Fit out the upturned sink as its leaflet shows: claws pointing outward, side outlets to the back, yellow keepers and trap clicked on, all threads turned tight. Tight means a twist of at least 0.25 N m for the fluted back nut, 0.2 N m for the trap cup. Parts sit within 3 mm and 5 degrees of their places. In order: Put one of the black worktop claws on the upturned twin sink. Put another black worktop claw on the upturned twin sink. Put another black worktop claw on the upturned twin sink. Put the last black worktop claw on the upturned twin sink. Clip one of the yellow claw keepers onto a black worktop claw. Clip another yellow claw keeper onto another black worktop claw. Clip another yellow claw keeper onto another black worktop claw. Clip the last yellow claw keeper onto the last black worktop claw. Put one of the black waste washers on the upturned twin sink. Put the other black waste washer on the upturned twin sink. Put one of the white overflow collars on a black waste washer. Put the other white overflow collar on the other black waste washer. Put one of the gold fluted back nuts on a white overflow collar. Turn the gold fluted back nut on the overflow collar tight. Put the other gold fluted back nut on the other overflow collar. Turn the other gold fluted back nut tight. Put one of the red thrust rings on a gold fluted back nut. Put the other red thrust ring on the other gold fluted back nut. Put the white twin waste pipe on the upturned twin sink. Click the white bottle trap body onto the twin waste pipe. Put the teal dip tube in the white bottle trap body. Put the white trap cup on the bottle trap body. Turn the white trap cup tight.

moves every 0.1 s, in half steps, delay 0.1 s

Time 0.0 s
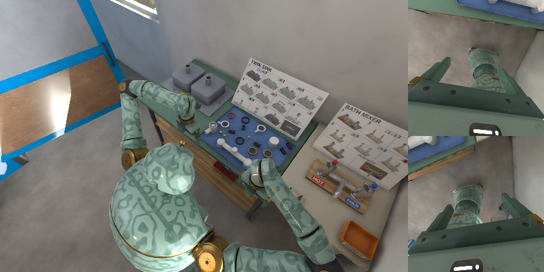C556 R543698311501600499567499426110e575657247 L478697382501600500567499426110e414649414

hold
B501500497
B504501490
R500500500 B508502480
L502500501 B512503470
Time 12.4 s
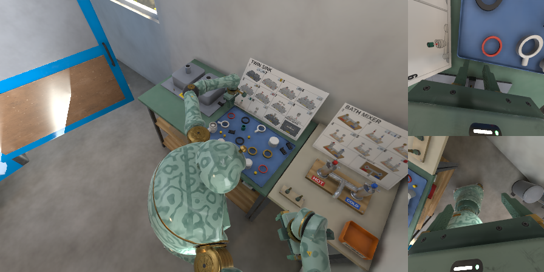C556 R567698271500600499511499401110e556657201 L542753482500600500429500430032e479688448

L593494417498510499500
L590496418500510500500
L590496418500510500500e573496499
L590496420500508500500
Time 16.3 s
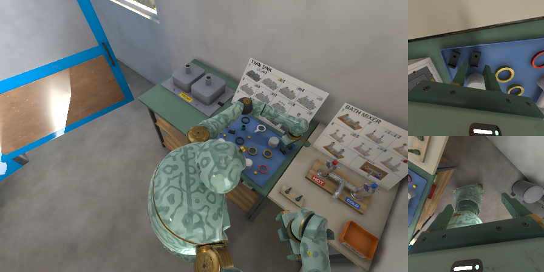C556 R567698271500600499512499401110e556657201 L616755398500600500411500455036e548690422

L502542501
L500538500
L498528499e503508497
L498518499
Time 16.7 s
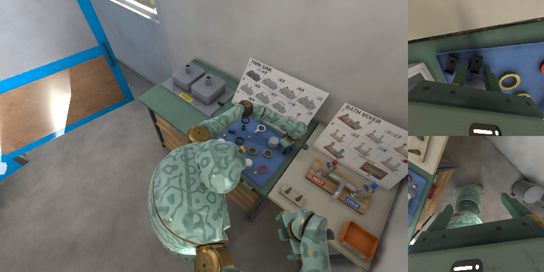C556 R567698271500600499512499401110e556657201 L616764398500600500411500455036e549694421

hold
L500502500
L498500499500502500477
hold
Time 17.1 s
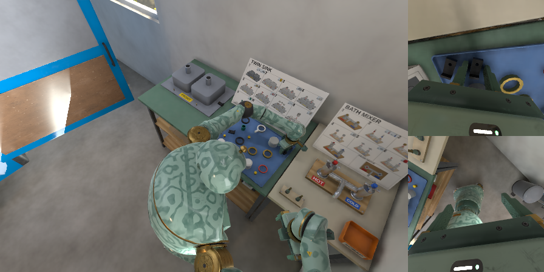C556 R567697271500600499512499401110e556657201 L616766398500600500411500455036e549694421

hold
L499498502
hold
hold
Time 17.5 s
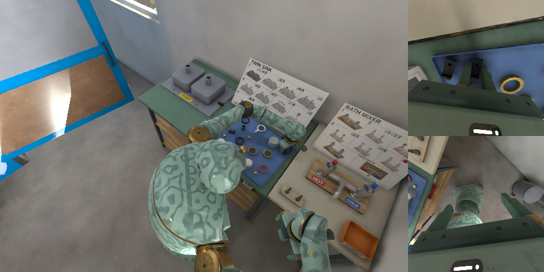C556 R567698271500600499512499401110e556657201 L616766398500600500410500456021e549694421

hold
L498482499
L496462500500498500500
L475436506500490500500
L450422517500482500500
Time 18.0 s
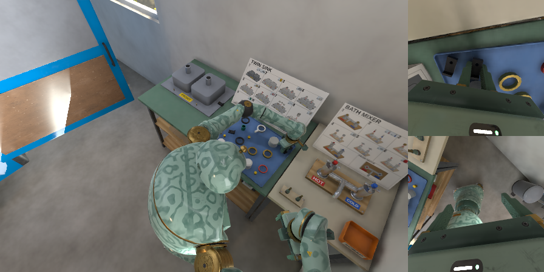C556 R567698271500600499511499401110e556657201 L615760398500600500411500455021e547690424

L418440530500472500500
L393470541499464502500
L382492547498458504500
L383498549498456504500
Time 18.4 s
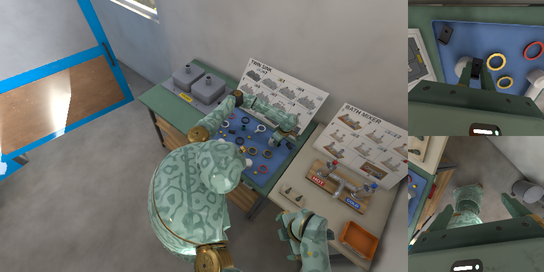C556 R567698271500600499512499401110e556657201 L597750405501600500423501436021e529684438

L384502550499458502500
L385504553499458502500
L387504558499456502500
L388504561499456502500
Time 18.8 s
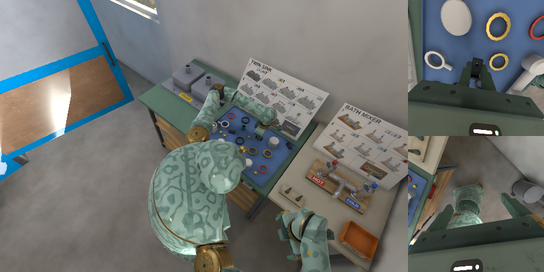C556 R567698271500600499511499401110e556657201 L573750416501600500447500415021e504686448

L392504563501456503500
L393502565501456503500
L394502568499456502500
L397504571499456502500e380524478
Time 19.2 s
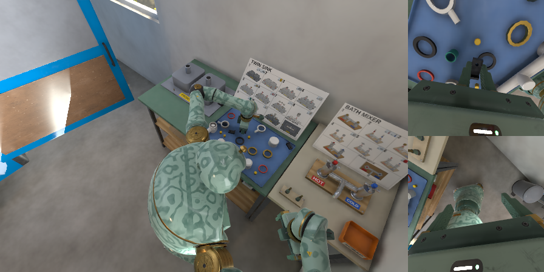C556 R567698271500600499511499401110e556657201 L553750428501600500474500404021e483689449

L400504573499456502500e389526469
L400504577499456502500e397522461
L401504580501456503500e411518459
L405504582502456501500
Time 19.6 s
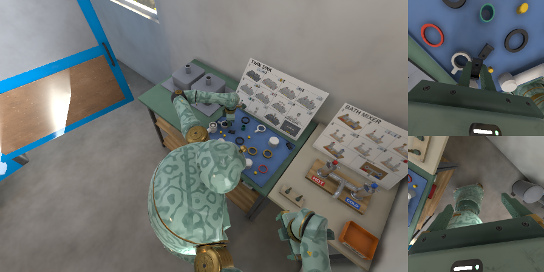C556 R567697271500600499512499401110e556657201 L528751446501600499510499400021e454695440

L408504585502456501500
L409502588500456500500e450506466
L410502591499456502500e462512472
L413504592501458503500e476510480
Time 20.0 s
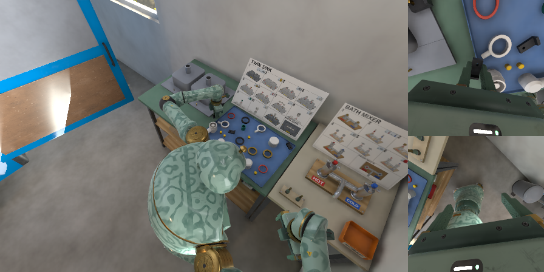C556 R567697271500600499511499401110e556657201 L511752462501600499538499407021e444696434

L421504591502460501500e487502490
L428502586502462501500e498500499
L439500575502468501500e506502505
L452502562502474501500
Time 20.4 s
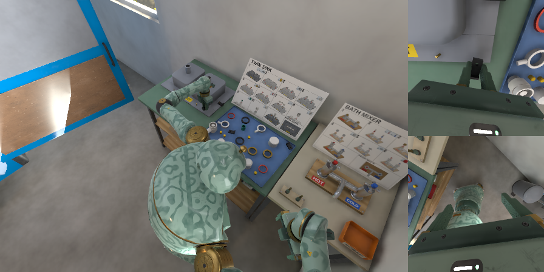C556 R567697271500600499512499401110e556657201 L492753483501600499566499425021e442698432

L467504542502482501500
L479506526502488501500
L491506511
L498502504
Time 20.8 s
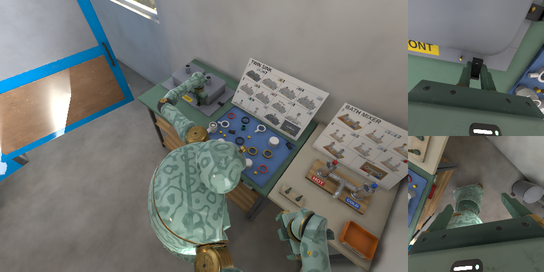C556 R567697271500600499512499401110e556657201 L486754491501600500574499433021e443698433

hold
L500498500
L497498501
L486502507
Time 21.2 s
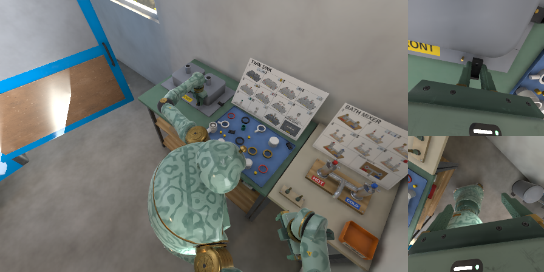C556 R567698271500600499512499401110e556657201 L486754491501600500574499433021e443698433

L473506512
L468508516501500503500
L471508515e501514498
L478506510e499512497
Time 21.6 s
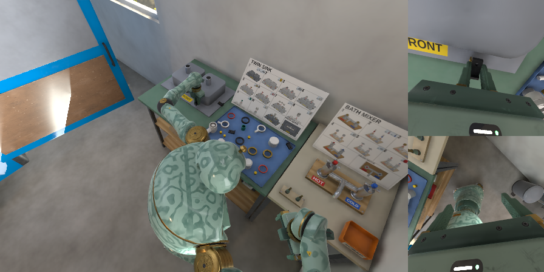C556 R567698271500600499512499401110e556657201 L480756494500600500574500433021e443699433

L484504506
L492506503
L497512501
L500514500
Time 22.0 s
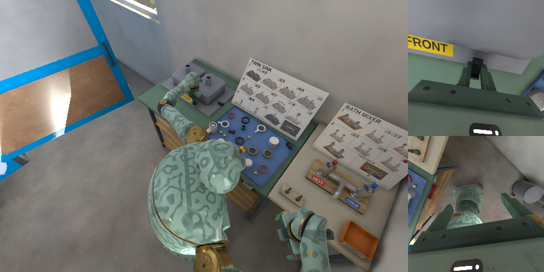C556 R567698271500600499512499401110e556657201 L478757495499600500574501433021e442700432

L500514500
L498508499
hold
hold
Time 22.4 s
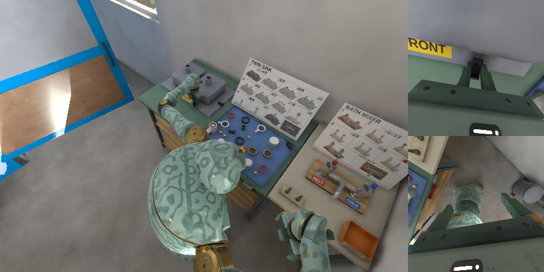C556 R567698271500600499512499401110e556657201 L478760495499600500574501433021e442701432

hold
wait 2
L500510500
L500522500
L500520500
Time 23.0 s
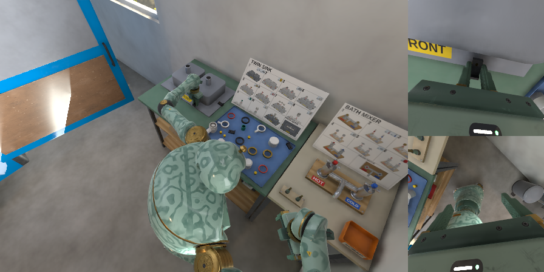C556 R567698271500600499512499401110e556657201 L478761495499600500574501433021e443702432

L500514500
hold
L500502500
hold
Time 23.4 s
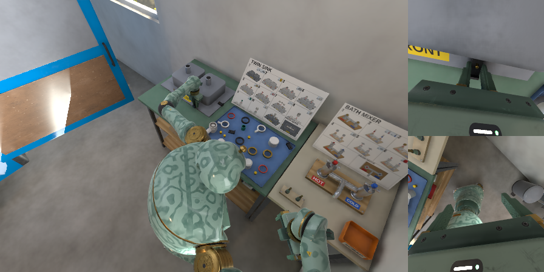C556 R567698271500600499512499401110e556657201 L478764495499600500574501433021e443702432

hold
L500502500500500500511
hold
L500500500
hold
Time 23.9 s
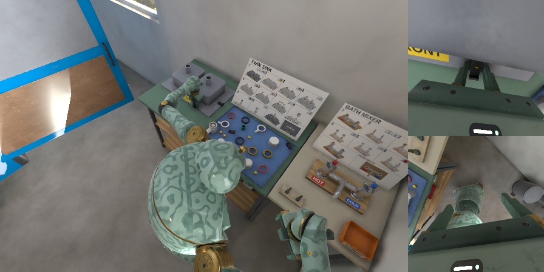C556 R567698271500600499511499401110e556657201 L478764495499600500574501433032e443702432

L500484500
L498460499e495488497
L517444488500508500500e496484500
L552440469500522500500
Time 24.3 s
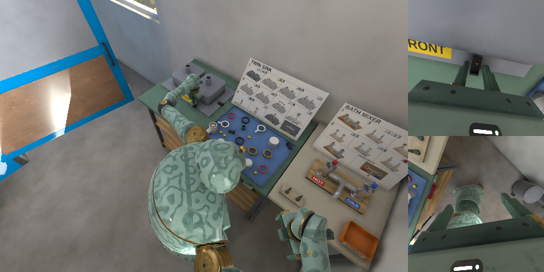C556 R567698271500600499512499401110e556657201 L478758495500600500574501433032e442701432

L583450453500534500500
L599466442498540499500e516484514
L608480437498546499500e529492522
L608492437500546500500e537494526
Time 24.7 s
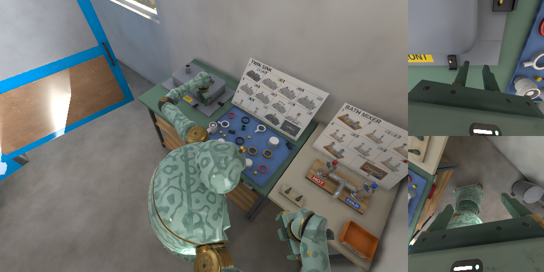C556 R567698271500600499511499401110e556657201 L497749484500600501554501416032e444696434

L609498436500546500500e546494530
L612500435498546499500e556496532
L611500436498546499503e567492535
L609502436498546499500e574488534
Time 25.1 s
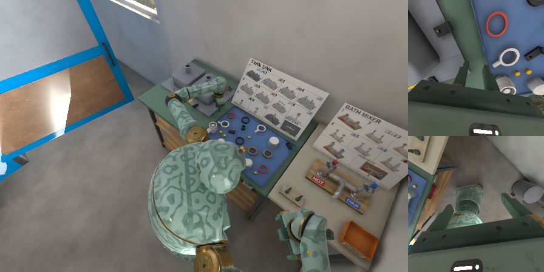C556 R567698271500600499511499401110e556657201 L523749469499600501518501402035e457695442

L608500437498544499500e579484534
L609500436500546500500e590480530
L610500438500546500500e597478523
L611502436498546499500
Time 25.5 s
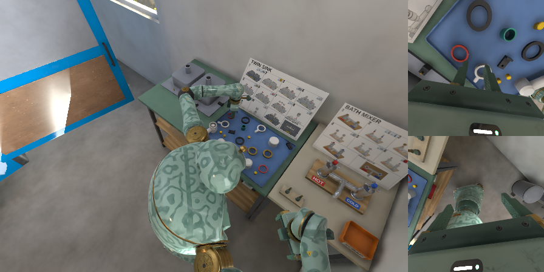C556 R567697271500600499512499401110e556657201 L547749455499600501484501401035e476690448

L610500438499544497500
L608500437501544498500
L607500439501546498500
L610500438498546499500
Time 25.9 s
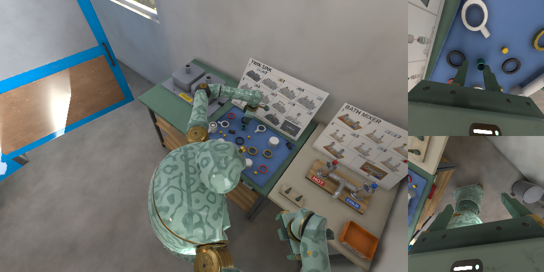C556 R567698271500600499512499401110e556657201 L568750443499600501456500410035e494687449

L612498439498546499500e616482472
L610498438501544498500e614484462
L612498439502544496500e612492453
L611500441501544498500
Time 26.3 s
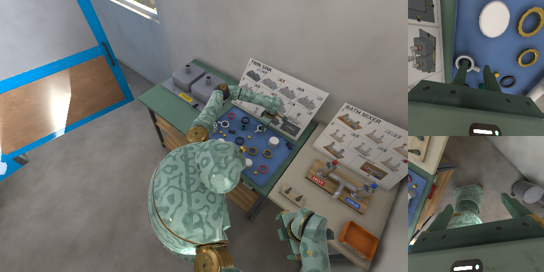C556 R567698271500600499512499401110e556657201 L592750430499600501428499431035e519684443

L609500440499544497500
L606500441499544497500
L596502449501540498500
L579508457501532498500
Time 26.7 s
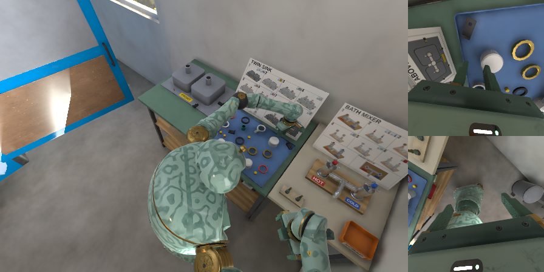C556 R567698271500600499512499401110e556657201 L617751415498600500408499461035e547686424

L558512469502524496500
L536516484502514496500
L518512495501506498500
hold
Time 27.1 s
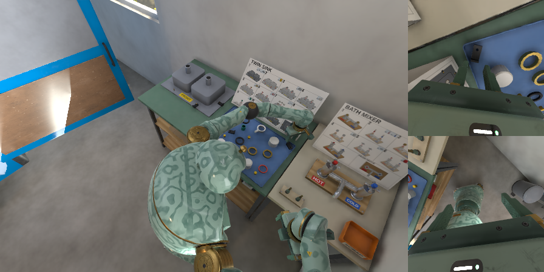C556 R567698271500600499512499401110e556657201 L626754410499600500404499472035e555690414

L502500501
hold
hold
L497518501498500499500
L497538501
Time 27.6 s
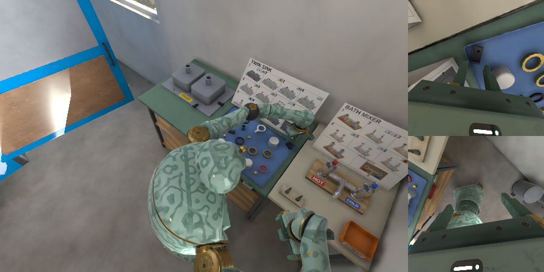C556 R567698271500600499512499401110e556657201 L626755410499600500404500472035e555691414

L497540501
L498528499
L498518499501500498500
L498510499
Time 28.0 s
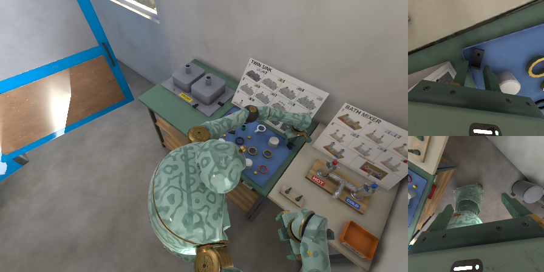C556 R567698271500600499511499401110e556657201 L626762410500600500404499472035e555695413

L500504500
hold
hold
L497500501500500500478
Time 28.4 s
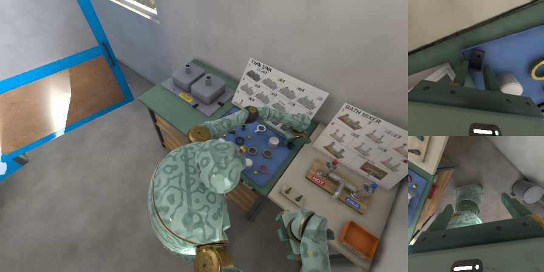C556 R567698271500600499512499401110e556657201 L626763410500600500404500472035e555695413

hold
hold
hold
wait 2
L500482500
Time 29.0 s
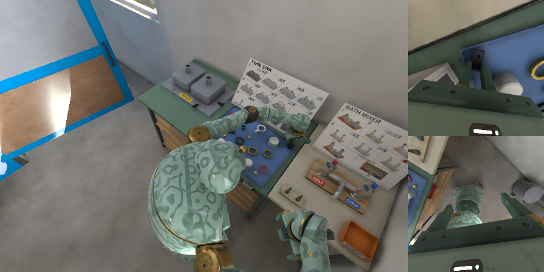C556 R567698271500600499512499401110e556657201 L626764411500600500404500472021e555695413

L495462502500498500500e494474513
L472438518500486500500e471456544
L443428538500472500500e445450572
L413440555497460501500e420456587
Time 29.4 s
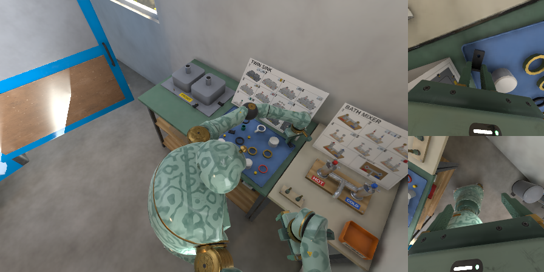C556 R567698271500600499512499401110e556657201 L624756412500600501405501468021e552690418

L396460564497452501500
L387480563499448502500
L384490561498444504500
L380494559498444504500
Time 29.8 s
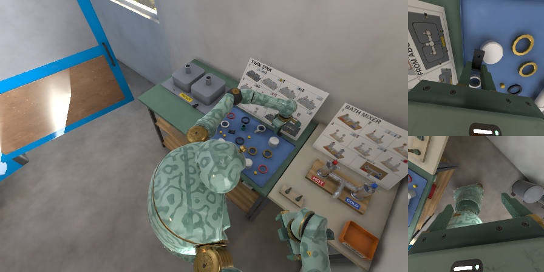C556 R567698271500600499512499401110e556657201 L604747425501600500421501439021e532683436

L378494554499444502500
L375494551499442502500
L375492546499442502500
L377492542499444502500
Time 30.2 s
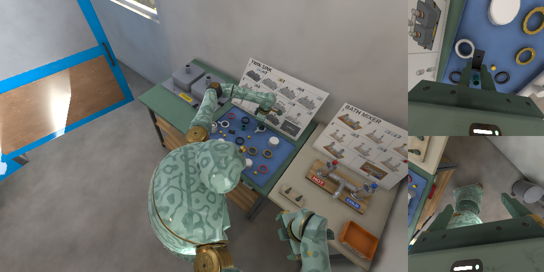C556 R567698271500600499512499401110e556657201 L575745438501600500457500410021e500685448

L374492539499444502500
L372494534499444502500
L372494529499444502500e378538479
L372494525499444502500e380540469
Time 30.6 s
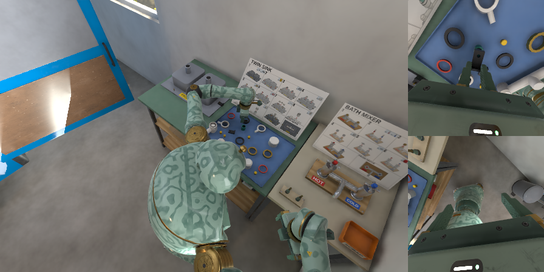C556 R567698271500600499511499401110e556657201 L548744446501600500497500400021e472692447

L369494521499442502500e380534454
L369492517501444503500e386520446
L367494511499444502500e387510435
L375498509499446502500e398504429
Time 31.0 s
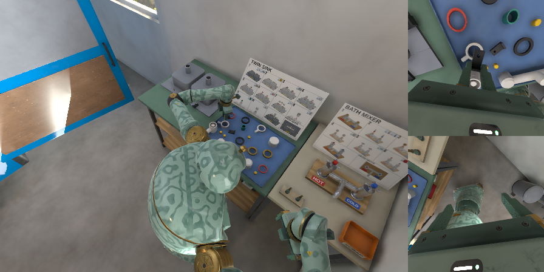C556 R567697271500600499512499401110e556657201 L520743450501600500538500407021e446698435

L380500507499450502500e410506423
L395504502499456502500e427502429
L414506500499464502500e446500440
L441508499501476503500e465502457
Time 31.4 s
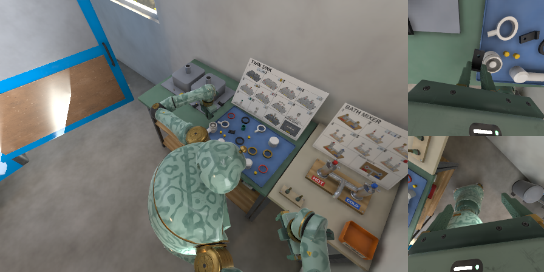C556 R567697271500600499511499401110e556657201 L497743450501600500567499426021e430699420

L462508500501484503500e477508469
L482502501e491502487
Le495500496
hold
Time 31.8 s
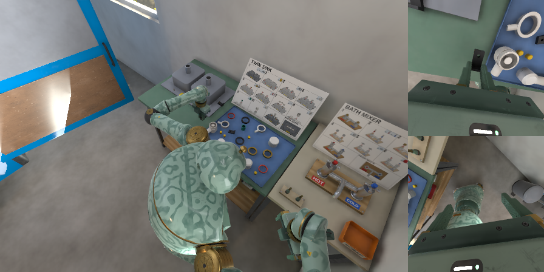C556 R567697271500600499511499401110e556657201 L490744450499600500574501433021e427700417

hold
L500500500
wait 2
L501500498
hold
